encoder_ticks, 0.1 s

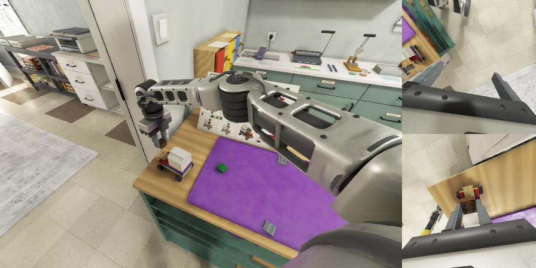R joints 85 4 -103 43 -83 77 5, 577 -66 130, -1 0 -100, 56 -83 0, 30. L joints 132 64 -102 109 -64 108 -132, 359 291 422, 0 0 -100, 0 100 0, 110. Torso joints 461. Base. Head -24 42. Camera 117 -34 561, 68 -30 -67, -41 -91 0
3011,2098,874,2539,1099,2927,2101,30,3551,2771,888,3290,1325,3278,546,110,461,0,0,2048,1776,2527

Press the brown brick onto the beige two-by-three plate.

2967,2078,865,2490,1086,2890,2079,0,3551,2771,888,3290,1325,3278,546,110,461,0,0,2048,1776,2527
